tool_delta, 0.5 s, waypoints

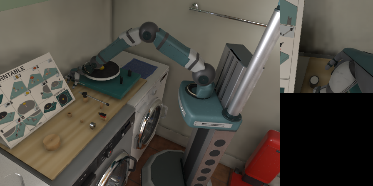R -350 763 1043, -38 87 -33, -66 0 75, 33, tips 15 14 125, 15 80 125, 6 44 75. Base. Camera 1678, 6 60 80, 100 -9 0

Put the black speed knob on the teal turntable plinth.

R501499541501500498467t502529494i503471494m500500497 B500500500
